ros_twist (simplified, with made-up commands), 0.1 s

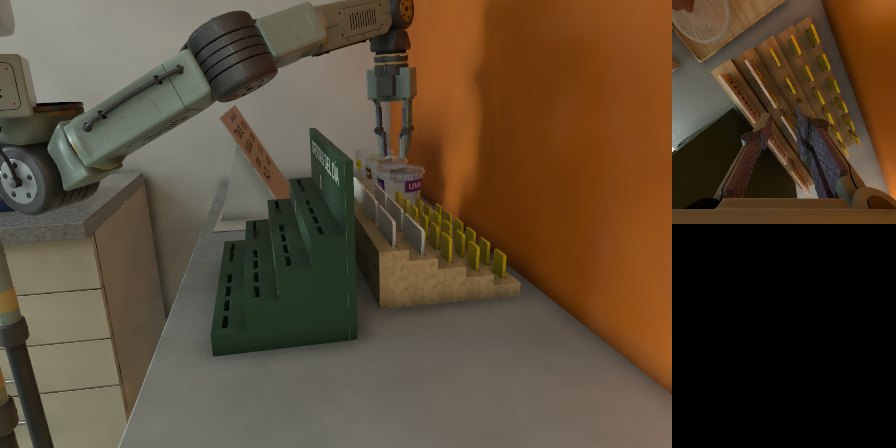R 817 -87 209, 3 -1 -100, 64 -77 3, 31. Base. Camera 268 -890 359, 44 85 -30, 88 -47 -4

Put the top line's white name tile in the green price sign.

twist: {linear: {x: -0.089, y: 0.147, z: -0.023}, angular: {x: -0.02, y: 0.09, z: 1.17}}
gripper: {position: 0.016}
cmd_vel: {linear: {x: 0.000, y: 0.000}, angular: {z: 0.00}}
